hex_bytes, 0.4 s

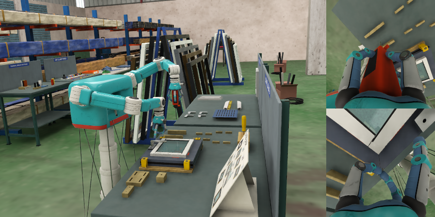R -56 619 1953, -2 100 -5, -94 0 35, 0, tips 0 -6 111, 85 0 117, 0 6 110, -89 0 114. L 65 440 2172, 0 100 1, 100 0 -9, 35, tips 0 23 122, 24 0 122, 0 -25 122, -24 0 122. Base. Camera 712, -1 22 97, 100 5 0

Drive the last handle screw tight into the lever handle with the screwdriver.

8028037CD800800800FFF800800800800800800800800800800800800800800800800800800D6D80080080080080080D800800800800800800800800800
